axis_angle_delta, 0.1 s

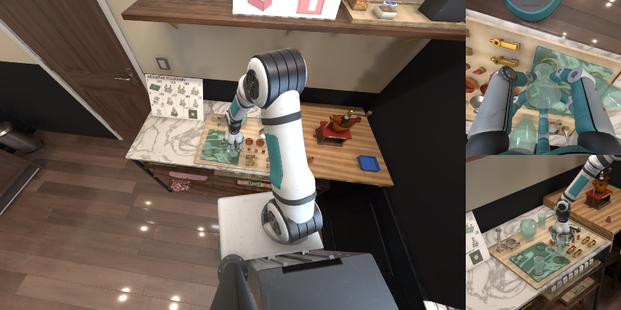R 522 107 1007, 0 -1 -100, 81 58 -1, 49, tips 0 -32 146, 30 -10 146, 19 26 146, -19 26 146, -31 -10 146. Base. Camera 9 180 1791, 50 -6 -86, -13 -99 0

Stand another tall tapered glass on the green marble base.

position: 0.0 1.5 -1.3; rotation: 0.99 -0.11 -0.01 0.4; gripper: 3.4; thumb: 0.0 1.0 -0.4; index: -1.3 0.5 -0.6; middle: -0.9 -1.2 -0.7; ring: 0.9 -1.2 -0.6; little: 1.5 0.4 -0.6
base: 0.0 0.0 0.0
